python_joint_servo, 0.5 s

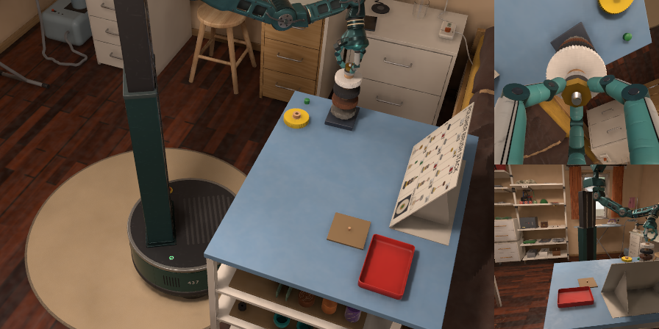R joints -8 54 47 -41 -103 -92, 637 12 248, 0 0 -100, -3 100 0, 31, tips 0 -24 152, 21 12 152, -20 12 151. Torso joints 763. Base. Camera 2 -1736 1545, 10 70 -70, 99 -14 1
arm.servo_j([-0.146, 0.948, 0.822, -0.711, -1.801, -1.609])
arm.gripper.move(0.031)
arm.move_thumb(0.000, -0.024, 0.152)
arm.move_index(0.021, 0.012, 0.152)
arm.move_middle(-0.020, 0.012, 0.151)
torso.move(0.763)
base.move(0.000, 0.000, 0.000)

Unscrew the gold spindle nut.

arm.servo_j([-0.089, 0.702, 1.332, -0.363, -1.437, -2.621])
arm.gripper.move(0.015)
arm.move_thumb(0.000, -0.007, 0.144)
arm.move_index(0.001, 0.001, 0.141)
arm.move_middle(-0.001, 0.000, 0.141)
